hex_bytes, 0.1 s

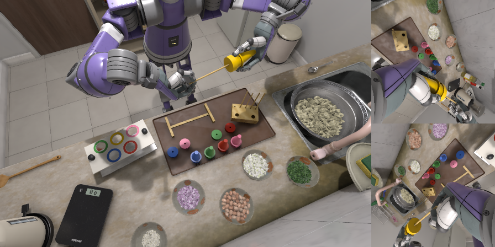R 24 459 370, 88 9 47, 0 98 -20, 0, tips 17 38 106, 19 53 108, 6 44 63, -11 43 56. L 154 455 439, -87 11 -48, -25 -94 25, 32, tips 15 -23 124, 23 -69 125, 6 -70 125, -10 -44 56. Base. Camera 855, -2 90 44, 100 2 0

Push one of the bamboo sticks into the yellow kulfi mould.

800800800800800800FF3800800800800800800800800800800800800808807861800800800D45800800800800800800800800800800800800800800800
